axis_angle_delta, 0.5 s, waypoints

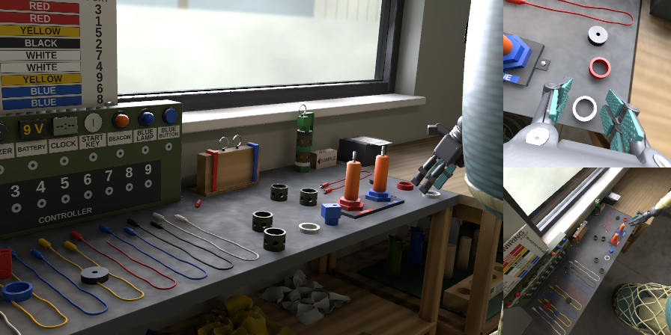R 430 -684 40, 49 -10 -87, -21 -98 0, 61. Base. Camera 5 784 423, 54 -80 -24, -82 -57 5

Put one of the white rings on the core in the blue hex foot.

position: 0.1 -0.1 -1.2; rotation: 0.05 -0.83 0.56 0.1
base: 0.0 0.0 0.0
